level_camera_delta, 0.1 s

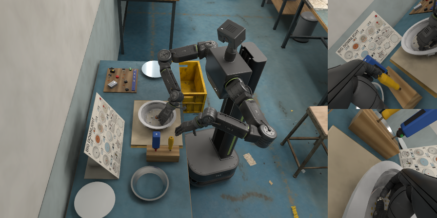R 64 1372 1141, -23 97 10, -49 -2 -87, 1, tips 14 28 90, 16 46 92, 5 37 60, -8 35 53, -18 33 47. L 179 1186 920, 0 100 0, 99 0 -16, 81, tips 13 10 103, 18 -89 104, 3 -90 105, -11 -90 102, -24 -88 86. Base. Camera 1410, 4 74 68, 100 -5 0

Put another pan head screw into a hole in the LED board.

R500502500500500500503t500498500i500503500m500500501r500500500l500500501 L500500500t500500500 B500500500
